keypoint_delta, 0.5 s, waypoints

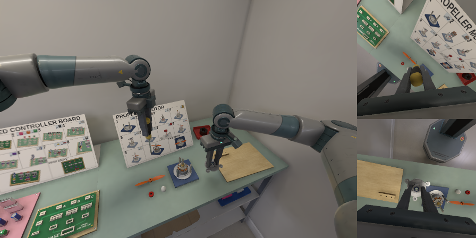R 157 534 414, 0 100 1, -94 0 -35, 31. L -133 379 460, 0 100 0, 27 0 96, 29. Base. Camera 667, 0 57 82, 100 0 0

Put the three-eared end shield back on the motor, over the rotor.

R364477534472500489530500510 L499500500497500491502500510 B500500500
